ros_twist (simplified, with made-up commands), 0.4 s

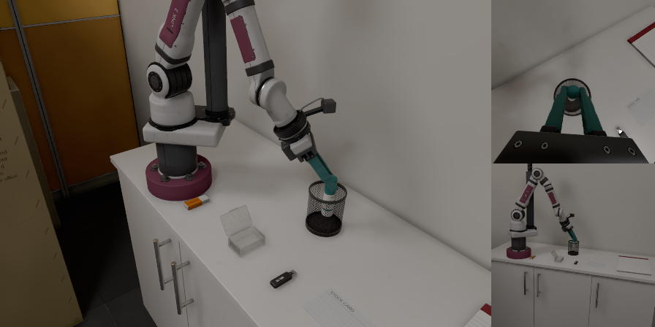R 119 379 121, -7 57 -82, 99 12 0, 23. Camera 841 306 588, -85 -13 -52, -15 99 0

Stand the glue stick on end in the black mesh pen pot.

twist: {linear: {x: 0.001, y: -0.002, z: -0.066}, angular: {x: 0.00, y: 0.00, z: 0.00}}
gripper: {position: 0.018}
